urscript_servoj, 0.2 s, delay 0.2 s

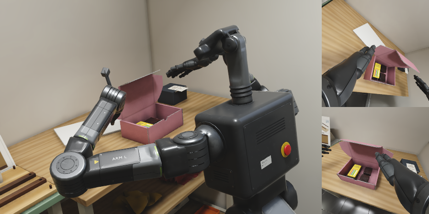R joints 73 42 -17 111 76 -98 51, 501 -184 204, -3 53 -85, 99 12 5, 30, tips 56 104 74, 27 143 97, 4 154 102, -18 145 97, -40 122 86. L joints 93 63 -60 126 76 -58 132, 500 117 207, 23 -93 -30, -81 -35 47, 29, tips 56 -104 74, 26 -143 97, 5 -153 102, -17 -145 97, -40 -122 85. Torso joints 180. Base. Camera -603 853 701, 72 -59 -37, -65 -75 -8
servoj([1.2712, 0.7281, -0.3007, 1.9429, 1.3254, -1.7046, 0.8970]) # right
rq_move(176) # right
set_thumb([0.056, 0.104, 0.074]) # right
set_index([0.027, 0.143, 0.097]) # right
set_middle([0.004, 0.154, 0.102]) # right
set_ring([-0.018, 0.145, 0.097]) # right
set_little([-0.040, 0.122, 0.086]) # right
servoj([1.6213, 1.1008, -1.0522, 2.1981, 1.3237, -1.0091, 2.3099]) # left
rq_move(177) # left
set_thumb([0.056, -0.104, 0.074]) # left
set_index([0.026, -0.143, 0.097]) # left
set_middle([0.005, -0.153, 0.102]) # left
set_ring([-0.017, -0.145, 0.097]) # left
set_little([-0.040, -0.122, 0.085]) # left
set_torso([0.180])
set_base([0.000, 0.000, 0.0000])

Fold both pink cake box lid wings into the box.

servoj([1.2271, 0.7240, -0.2299, 1.7880, 1.4052, -1.6889, 0.9972]) # right
rq_move(177) # right
set_middle([0.004, 0.153, 0.103]) # right
set_ring([-0.018, 0.144, 0.098]) # right
set_little([-0.040, 0.124, 0.084]) # right
set_little([-0.039, -0.122, 0.086]) # left
